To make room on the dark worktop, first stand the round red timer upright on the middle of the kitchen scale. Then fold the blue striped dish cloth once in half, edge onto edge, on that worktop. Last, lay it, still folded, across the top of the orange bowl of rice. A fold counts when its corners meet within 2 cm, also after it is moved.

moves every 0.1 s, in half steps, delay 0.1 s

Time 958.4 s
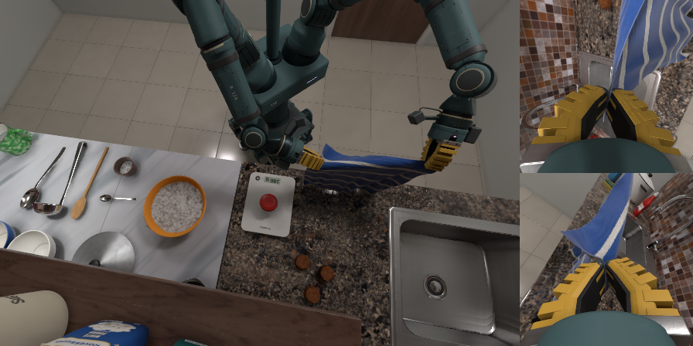C571 R536655312589537472508429430000e465576380 L603639302481569430522573565000e589593418

R493546460499496512500 L493548458
R493546460497496512500 L493546460498496500500
R493546460497496512500e531522460 L495548460498496502500
R493548460499496512500 L493548460496496502500
R495546462499494510500 L493548460
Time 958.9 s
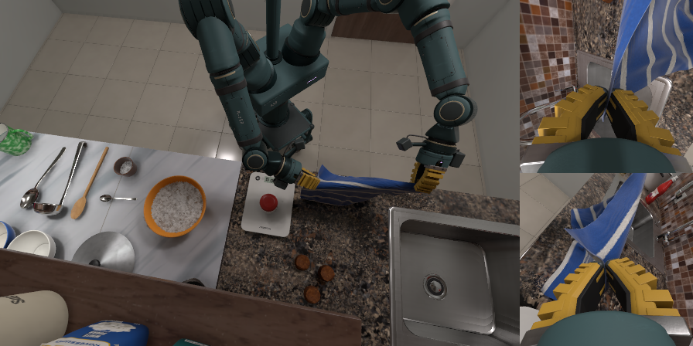C571 R534667301585546475519429432000e472582368 L601652291483567428520574564000e588602408

R493548460499494512500 L493548460496498500500
R491546461499496512500 L493546460496496500500
R493546460499496512500 L493546460
R493546462499496510500 L493546460498496502500
R493544464499496510500 L493544462
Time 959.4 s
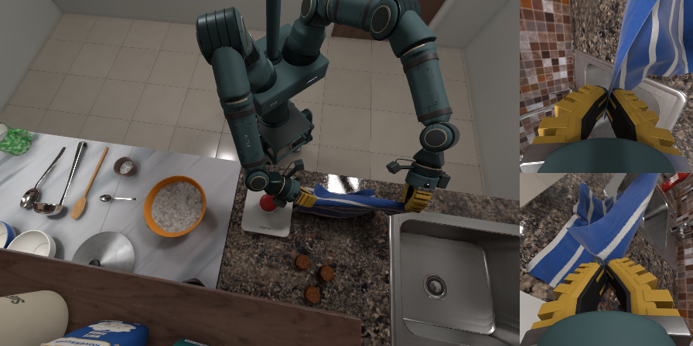C571 R532680291581554479529431434000e478590358 L599664281484565426518576563000e587615399

R494528476 L496528476498498500500
R497510490498500504500 L499510490
hold
R500498502
hold
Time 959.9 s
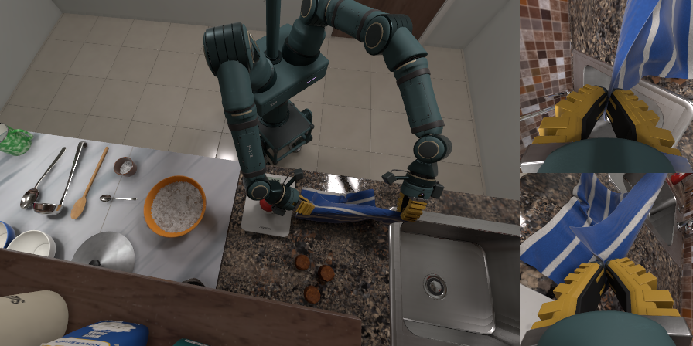C571 R532684287579558479533431435000e481595353 L599669277485564425517577562000e586623394

hold
hold
hold
hold
hold
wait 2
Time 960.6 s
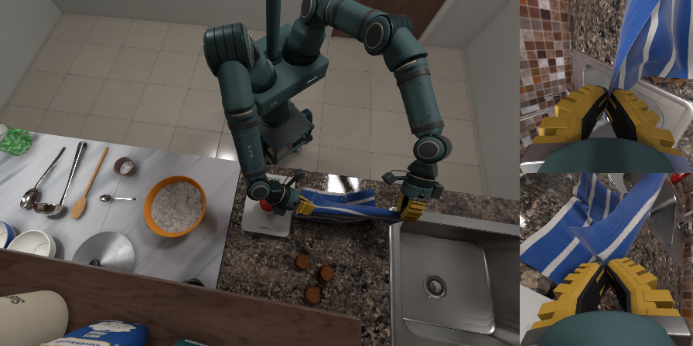C571 R532684287579558479533431435000e481595353 L599669277485564425517577562000e586623394

hold
hold
hold
hold
hold
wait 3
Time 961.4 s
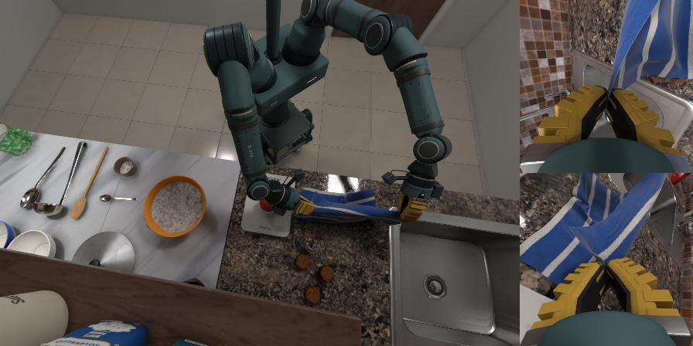C571 R532684287579558479533431435000e481595353 L599669277485564425517577562000e586623394

hold
hold
hold
hold
hold
hold
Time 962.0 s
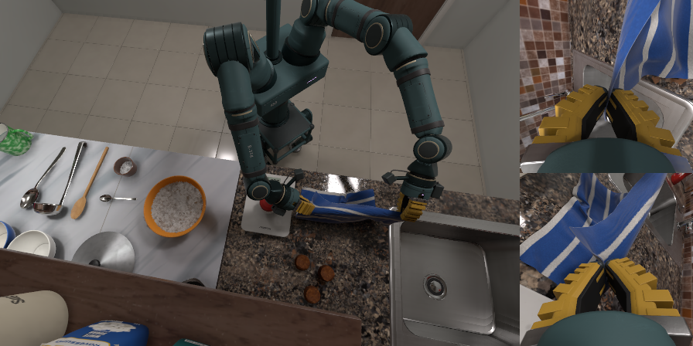C571 R532684287579558479533431435000e481595353 L599669277485564425517577562000e586623394

hold
hold
hold
hold
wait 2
R504466526500500494500 L504468524502502500500
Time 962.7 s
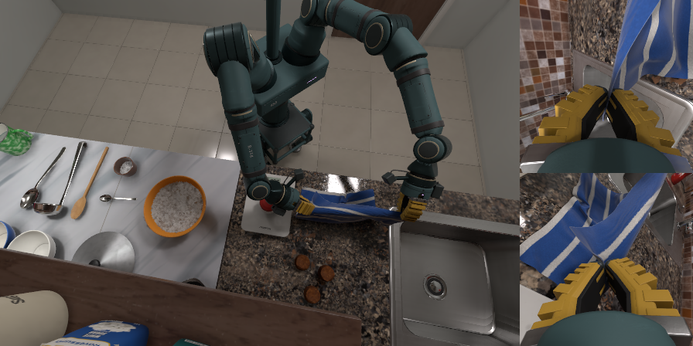C571 R532684287579558479533431435000e481595353 L599669277485564425517577562000e586623394

R508434552499500488500 L508434550504504500500
R511414567499500486500 L511410565502506498500
R511418567501500488500 L511418563504506498500
R510424559501500488500 L510426555506506498500
R510424561501500486500 L510424557506506498500
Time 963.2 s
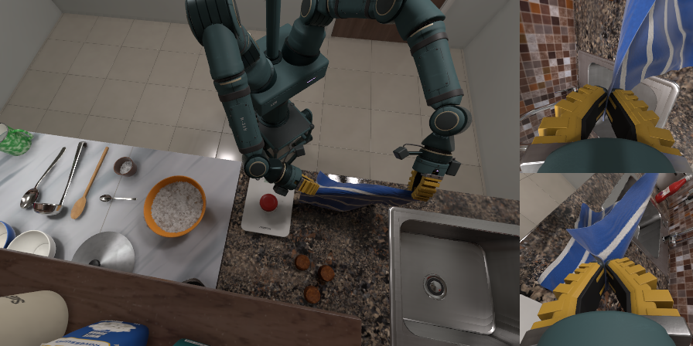C571 R534667300584550479526429435000e475584365 L601653289483566427520575563000e588607404

R509424568499500488500 L511422565506506498500
R511432565501500490500 L513430563
R510454549501498492500 L510454549504504500500
R507474536 L507474540
R506486530502498498500e494490525 L504486532502504500500
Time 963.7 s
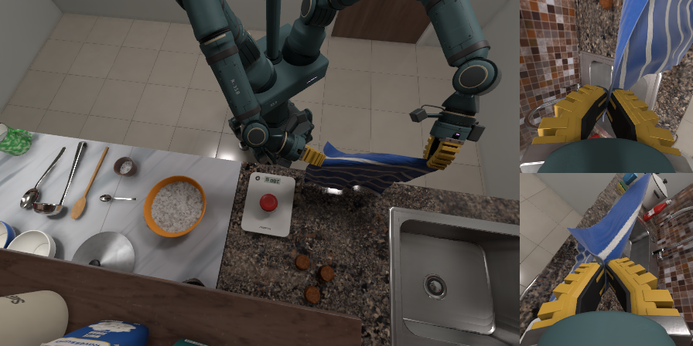C571 R536651316588542479519427435000e464575383 L604636305481569430524572565000e589591420

R506486530502498498500e502488526 L506486532
R506486532e506488526 L506488532502502500500
R504490530500498498500e506488526 L506490534
R504494530e506490522 L506494534502502500500
R506496530502498500500e504492522 L507494536
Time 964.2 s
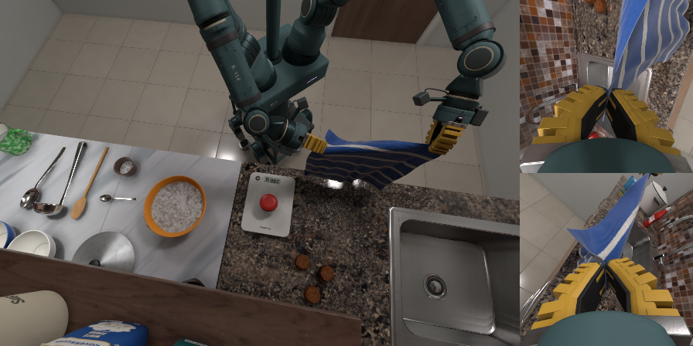C571 R537648323589540481519427435000e464572388 L605633313480570431525571565000e590587426

R506494530502498500500e502492522 L506494534
R504510530502496502500e517494515 L506510534502502500500
R504538530502494506500e546494501 L506540534
R506566522501494508500e579498482 L506570526502502500500
R505580510499494510500e602506467 L505582512
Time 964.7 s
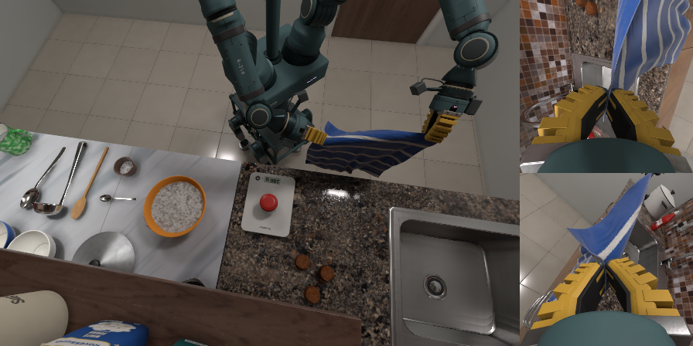C571 R539654332589543485524428434000e474570391 L606640322479571432526571566000e593584434

R500586502499494510500 L500586502
R500586500499494510500 L500586500
R500584500499494510500 L500586500
R500584500499494510500e580542448 L500586500
R499576490499496510500e571544451 L499580488498498500500
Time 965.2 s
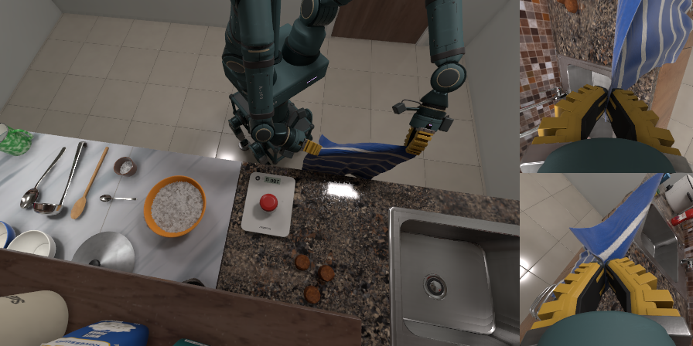C571 R539675332586550489533430437000e494575381 L607660323479571433526571566000e598589431

R496560474497496510500e553542456 L496566470496494502500
R493536462494498506500e532532468 L491540453494492502500
R491516455494500504500 L486520441494490504500
R490500449494502504500 L487506437494490504500
R490494449494502504500 L489500437492490503500
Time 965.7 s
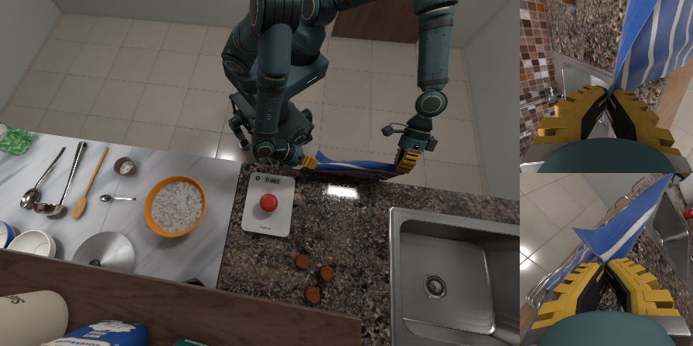C571 R538686324583555488538430440000e506585371 L605672312481568429520574565000e602598422

R490494449494502504500 L489498437492490503500
R492494450494502502500 L489498437492488505500
R490492449494502502500 L487498437492488505500
R490492449496502502500 L488496439492488505500
R490492449496502500500e509516483 L488494443490490503500
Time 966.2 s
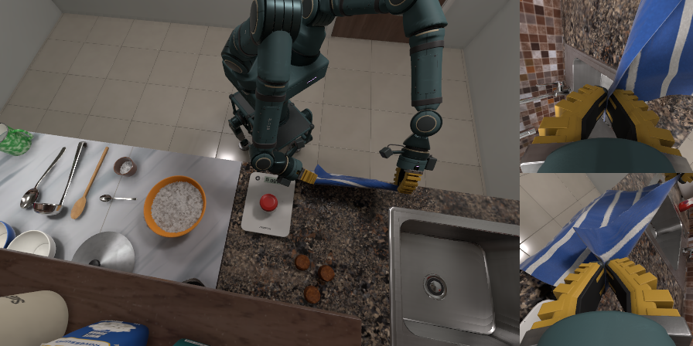C571 R536684310581557484540428443000e506588367 L602672295486562423512578561000e596606410

R492492448 L490492447490490503500
R492492448498504498500 L490490445488488503500
R490492449 L490486445488488503500
R490490449500504498500 L490486447488488503500
R490490449500504498500 L492486446488488503500
